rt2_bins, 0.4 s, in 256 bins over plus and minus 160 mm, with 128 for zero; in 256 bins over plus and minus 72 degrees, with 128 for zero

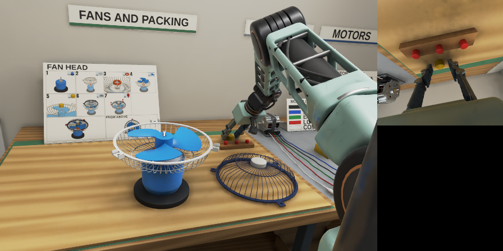R 816 -44 35, 58 17 -79, -29 96 0, 49. Base. Camera -163 246 447, 93 -11 -36, -9 -99 7

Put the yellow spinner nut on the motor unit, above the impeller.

0 128 128 128 128 128 128 251 128 128 128
